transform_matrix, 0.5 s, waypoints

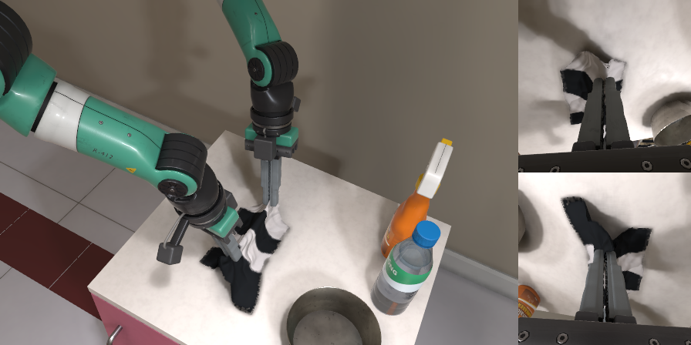R 195 -64 795, 20 23 -95, -98 14 -17, 2. L 196 67 795, 20 -23 -95, 98 13 17, 2. Base. Camera 392 -428 1451, -27 61 -74, 88 48 7
right matrix: -0.092 -0.976 0.199 0.195 -0.962 0.139 0.234 -0.064 -0.256 -0.169 -0.952 0.795; gripper: 0.002
left matrix: -0.087 0.975 0.202 0.196 0.963 0.134 -0.234 0.067 -0.255 0.175 -0.951 0.795; gripper: 0.002
base: 0.000 0.000 0.000

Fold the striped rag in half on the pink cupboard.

right matrix: -0.056 -0.896 0.440 0.251 -0.977 0.140 0.162 -0.063 -0.206 -0.421 -0.883 0.843
left matrix: -0.053 0.893 0.446 0.251 0.977 0.138 -0.161 0.066 -0.206 0.427 -0.880 0.843
